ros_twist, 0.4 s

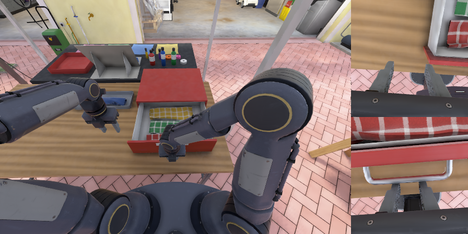R 287 14 70, 6 0 -100, 3 -100 0, 30. L 358 284 211, 0 0 -100, 1 -100 0, 51. Base. Head 0 52. Camera 46 1 693, 62 0 -78, 0 -100 0

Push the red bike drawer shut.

right_twist: {linear: {x: 0.065, y: 0.001, z: 0.000}, angular: {x: 0.00, y: 0.00, z: 0.00}}
right_gripper: {position: 0.030}
left_twist: {linear: {x: 0.000, y: 0.000, z: 0.000}, angular: {x: 0.00, y: 0.00, z: 0.00}}
left_gripper: {position: 0.051}
cmd_vel: {linear: {x: 0.000, y: 0.000}, angular: {z: 0.000}}
head: {pan: 0.00, tilt: 0.00}
